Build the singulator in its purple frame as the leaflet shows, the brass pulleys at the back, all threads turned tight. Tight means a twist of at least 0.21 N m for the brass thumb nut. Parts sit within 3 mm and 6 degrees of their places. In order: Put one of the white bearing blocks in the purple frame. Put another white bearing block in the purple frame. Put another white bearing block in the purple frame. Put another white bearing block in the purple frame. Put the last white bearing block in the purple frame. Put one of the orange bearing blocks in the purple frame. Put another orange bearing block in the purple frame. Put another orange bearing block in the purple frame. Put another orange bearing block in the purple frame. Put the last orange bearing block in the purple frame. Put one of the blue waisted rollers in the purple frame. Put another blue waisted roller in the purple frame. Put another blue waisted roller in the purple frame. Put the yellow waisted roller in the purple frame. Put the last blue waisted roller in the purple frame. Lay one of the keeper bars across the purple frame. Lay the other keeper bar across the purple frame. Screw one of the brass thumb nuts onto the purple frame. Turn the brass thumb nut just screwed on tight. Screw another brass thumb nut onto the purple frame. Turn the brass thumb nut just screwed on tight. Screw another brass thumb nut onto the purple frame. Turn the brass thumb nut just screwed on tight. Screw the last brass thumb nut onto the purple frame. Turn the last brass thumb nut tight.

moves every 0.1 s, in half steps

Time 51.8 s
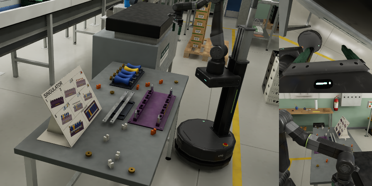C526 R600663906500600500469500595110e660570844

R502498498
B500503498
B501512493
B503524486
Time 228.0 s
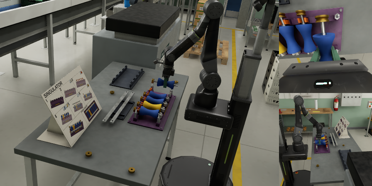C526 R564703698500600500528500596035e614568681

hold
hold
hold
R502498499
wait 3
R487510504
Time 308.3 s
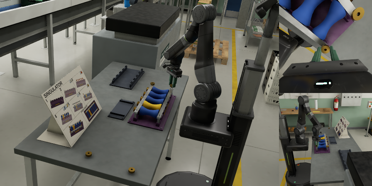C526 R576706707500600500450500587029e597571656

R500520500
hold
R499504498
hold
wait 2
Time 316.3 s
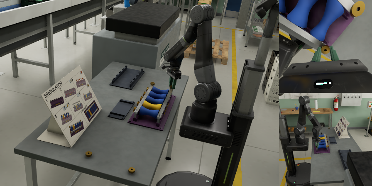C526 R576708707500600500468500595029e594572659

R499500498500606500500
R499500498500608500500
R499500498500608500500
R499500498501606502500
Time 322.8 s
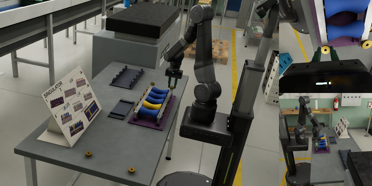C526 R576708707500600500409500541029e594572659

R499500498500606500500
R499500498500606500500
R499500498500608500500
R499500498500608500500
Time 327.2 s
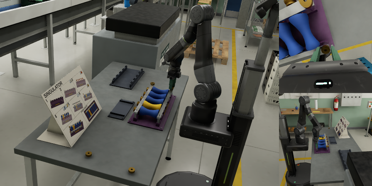C526 R576709707500600501542500591036e594572659

R502500499500394500500
R501498498500392500500
R499498498500392500500
R499500498500394500500
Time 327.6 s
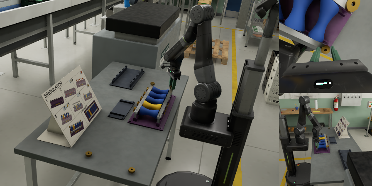C526 R576708707500600500462500592036e594572659

R500500500500394500500
R502500499502394499500
R501500498502394499500
R499498498500394500500
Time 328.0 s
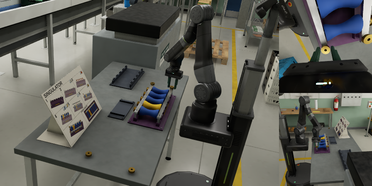C526 R576709706500600500406500535036e594572659

R499498498500392500500
R499500498500392500500
R499500498500402500500
R502498499500440500500
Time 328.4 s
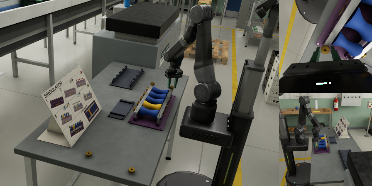C526 R576709707500600500408500462036e594572659

R502498499500480500500
hold
R499500498502500499464
hold
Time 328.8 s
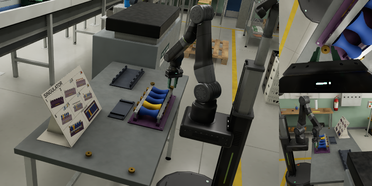C526 R576709707500600501409500458036e594572659

R499500498500500500500
hold
hold
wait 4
R499500498500546500500
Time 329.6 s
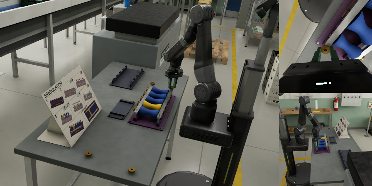C526 R576709707500600500409500458029e594572659

R499500498500592500500
R499500498501606502500
R499500498501606502500
R499500498500606500500
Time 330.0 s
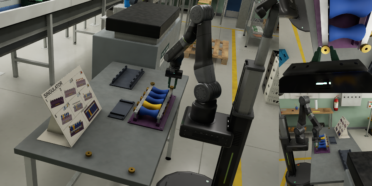C526 R576709707500600500405500532029e594572659

R499500498500606500500
R499500498501606502500
R499500498501608502500
R499500498500608500500
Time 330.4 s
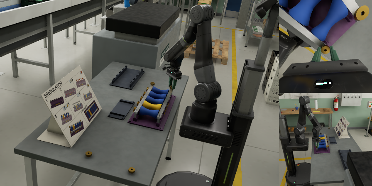C526 R576709707500600500459500591029e594572659

R499500498500606500500
R499500498500606500500
R499500498501608502500
R499500498501608502500
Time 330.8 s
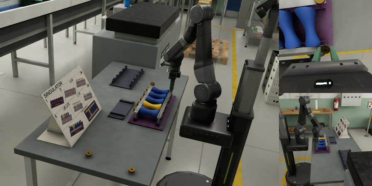C526 R576709707500600500539500592029e594572659

R499500498500606500500
R501500498500606500500
R499500498500606500500
R499500498500606500500
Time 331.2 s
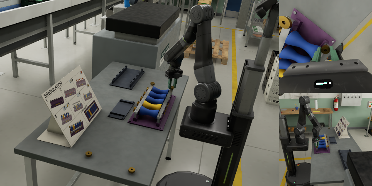C526 R576709707500600500594500535029e594572659

R499500498501608502500
R499500498501608502500
R499500498501606502500
R499500498501606502500
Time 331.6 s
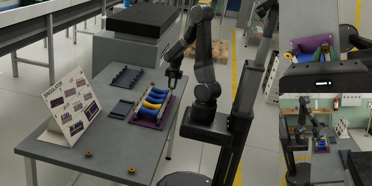C526 R576709707500600500593500464029e594572659

R499500498501608502500
R499500498501608502500
R499500498501606502500
R499500498501606502500
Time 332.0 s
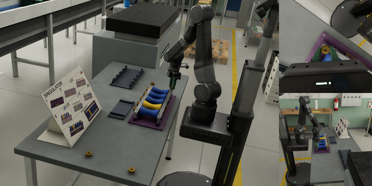C526 R576709707500600500527500404029e594572659

R499500498500608500500
R499500498500608500500
R499500498500598500510
R499500498500560500507
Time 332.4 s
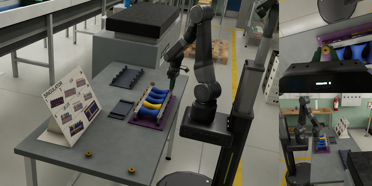C526 R576709707500600500450500413029e594572659

R499500498500520500500
R499500498500504500500
R502498499500492500500
R502498499500454500500
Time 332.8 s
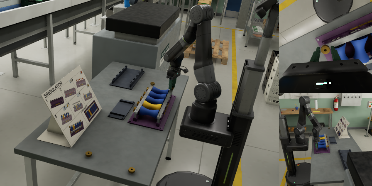C526 R576709707500600500444500417036e594572659

R499500498500414500500
R499500498500396500500
R499498498500394500500
R502498499500394500500
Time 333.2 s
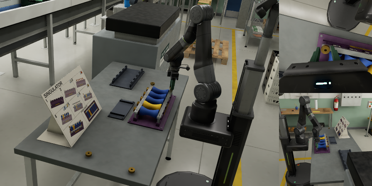C526 R576709707500600500514500401036e594572659

R502500499500392500500
R499500498500392500500
R499500498500394500500
R499498498500394500500
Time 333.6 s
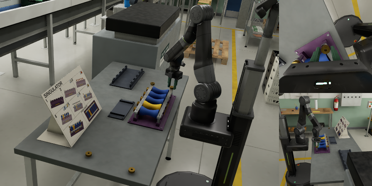C526 R576709707500600500576500435036e594572659

R501498498500394500500
R501500498500394500500
R500500500500394500500
R500500500500392500500
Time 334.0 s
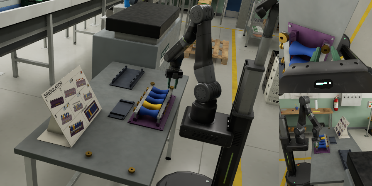C526 R576709707500600500598500521036e594572659

R499500498500392500500
R501498498500394500500
R501498498502394499500
R500500500502394499500
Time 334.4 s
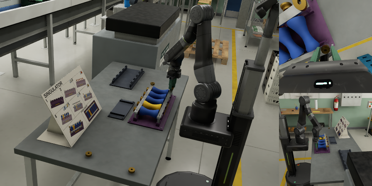C526 R576709706500600500551500586036e594572659

R500500500500394500500
R499498498499394498500
R499498498500392500500
R501500498500392500500
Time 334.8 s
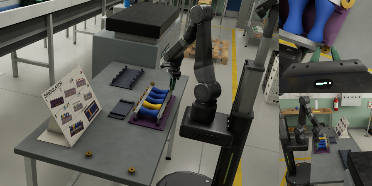C526 R576709707500600500471500596036e594572659

R502500499502394499500
R499500498502394499500
R499498498500394500500
R500498500500394500500
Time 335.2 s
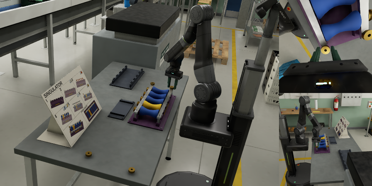C526 R576709706500600500410500545036e594572659

R502500499500394500500
R501500498500392500500
R499500498500400500500
R499498498500440500500
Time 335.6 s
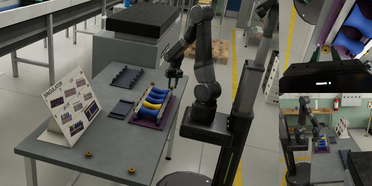C526 R576709707500600500406500467036e594572660

R499498498500480500500
hold
R502500499500500500464
hold
